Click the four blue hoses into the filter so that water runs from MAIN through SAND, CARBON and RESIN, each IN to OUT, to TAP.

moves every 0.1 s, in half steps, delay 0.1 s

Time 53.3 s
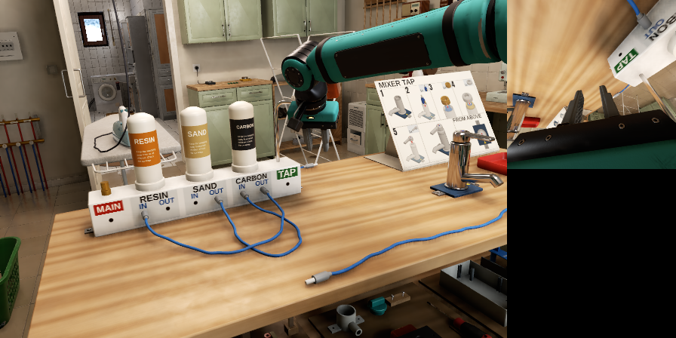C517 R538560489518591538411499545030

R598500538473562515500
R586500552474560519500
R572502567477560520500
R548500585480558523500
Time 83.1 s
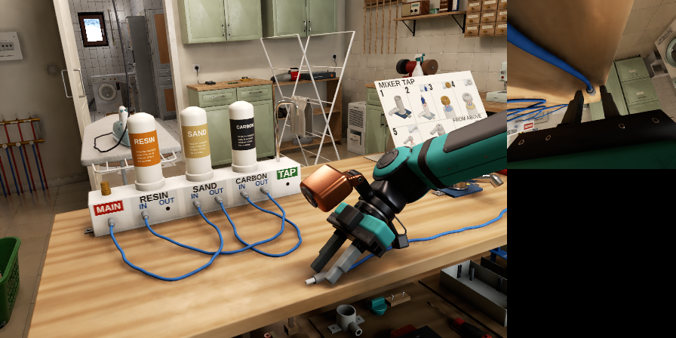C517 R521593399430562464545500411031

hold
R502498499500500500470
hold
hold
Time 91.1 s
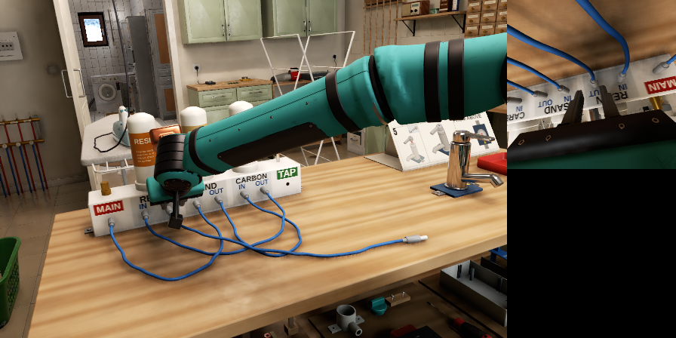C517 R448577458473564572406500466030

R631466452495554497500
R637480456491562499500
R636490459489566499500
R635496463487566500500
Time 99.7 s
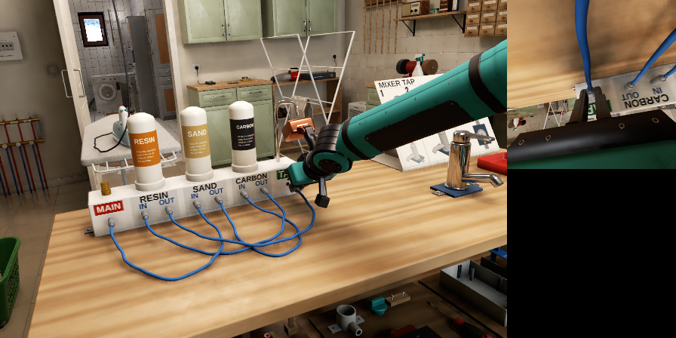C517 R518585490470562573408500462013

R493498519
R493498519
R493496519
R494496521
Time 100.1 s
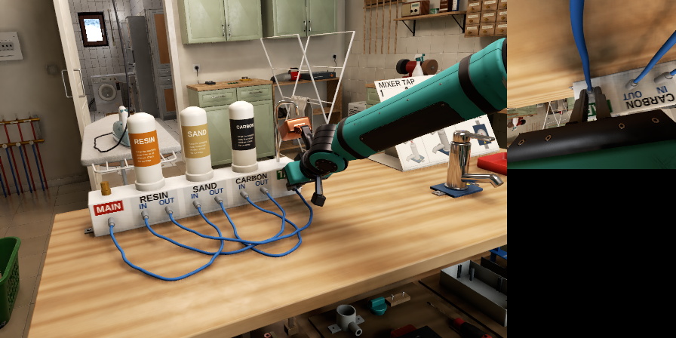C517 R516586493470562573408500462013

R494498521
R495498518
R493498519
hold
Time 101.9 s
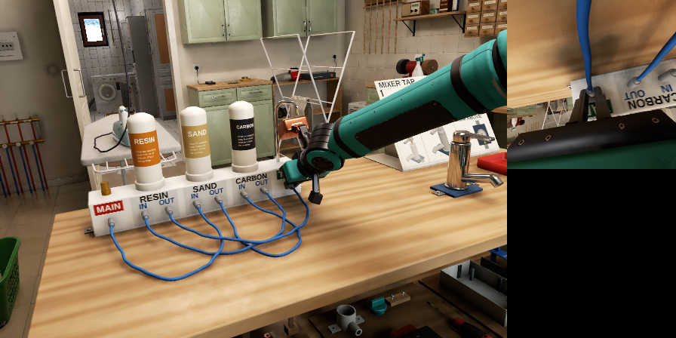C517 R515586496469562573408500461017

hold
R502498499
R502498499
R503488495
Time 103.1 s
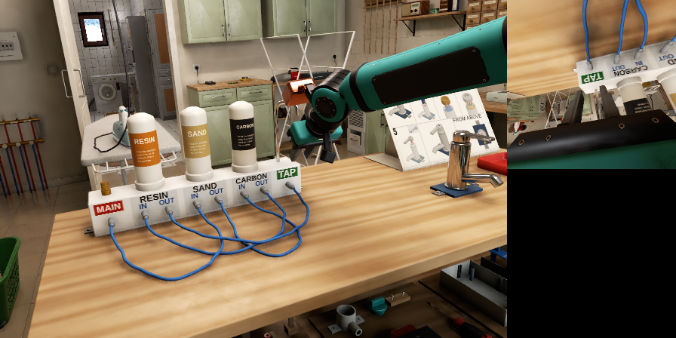C517 R522559481474573563408500461045

R518430457483500493500
R514452470
R509468482495500497500
R505484490
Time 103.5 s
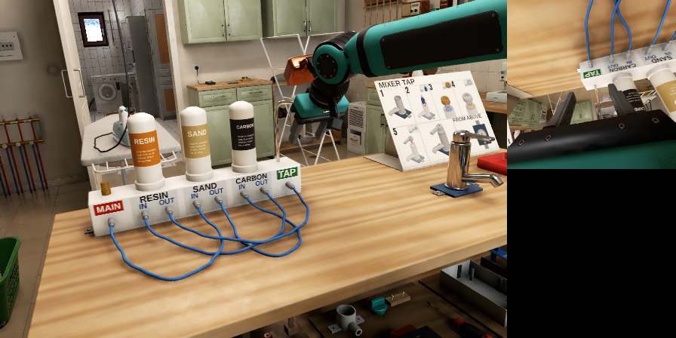C517 R524550475476579557408500461060

hold
hold
hold
hold
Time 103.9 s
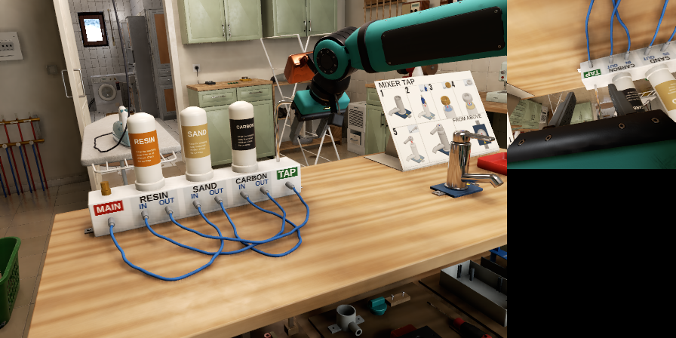C517 R524548475477579556408500461060

hold
R502496499
hold
hold
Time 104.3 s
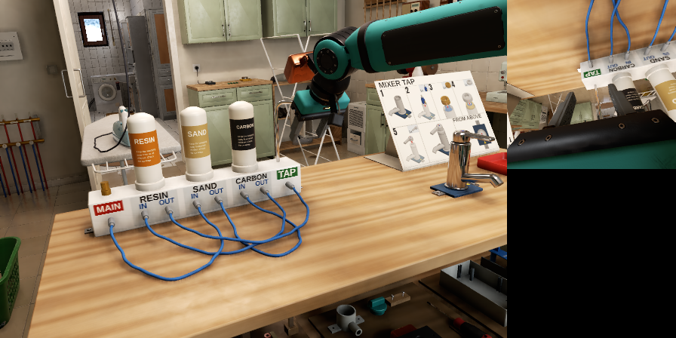C517 R524548475477579556408500461060

R502498499
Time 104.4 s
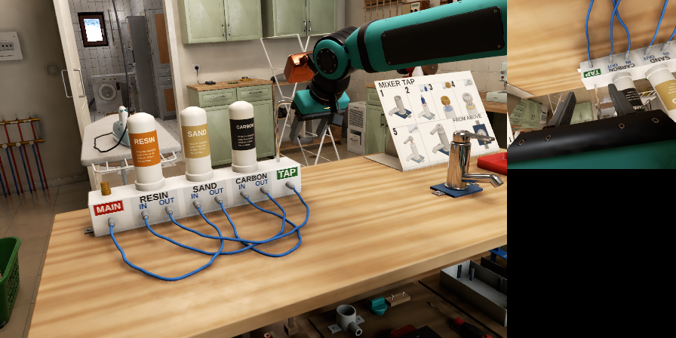C517 R524548475477579556408500461060

hold
hold
hold
hold
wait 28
done
